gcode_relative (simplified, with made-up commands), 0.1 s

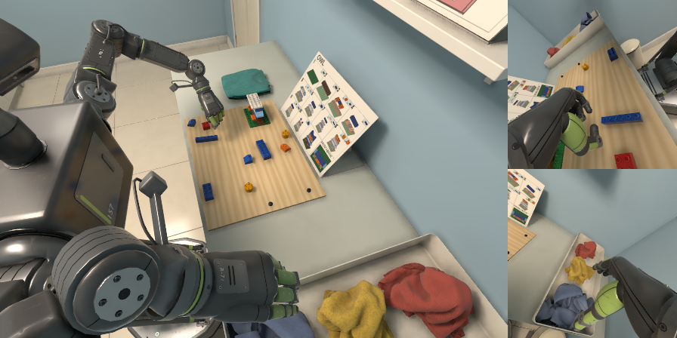R 369 -261 414, 0 0 -100, 100 0 0, 96, tips 15 -12 123, 21 106 124, 4 106 125, -13 107 122, -28 104 102. L 312 452 80, 2 -4 -100, -38 92 -5, 13, tips 17 -27 106, 18 -67 108, 6 -43 75, -10 -40 66, -21 -39 60. Base. Camera 377 -349 820, 7 59 -80, 99 -16 -3

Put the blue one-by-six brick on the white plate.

T2 G91 G1 X-9.0 Y-2.8 Z-6.6 A0.4 B0.1 C-4.2 S12.9
